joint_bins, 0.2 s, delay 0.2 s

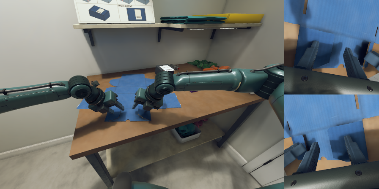R joints 98 40 -99 115 74 -58 93, 475 -57 43, 38 34 -86, -12 -90 -41, 50. L joints 94 40 -97 108 84 -54 66, 491 56 33, 29 -44 -85, -13 -90 42, 50. Torso joints 248. Base. Head -9 36. Camera 115 -13 391, 80 -12 -59, -15 -99 0

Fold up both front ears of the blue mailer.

147 123 127 124 149 108 119 117 143 125 129 127 134 107 126 117 128 128 128 128 128 128
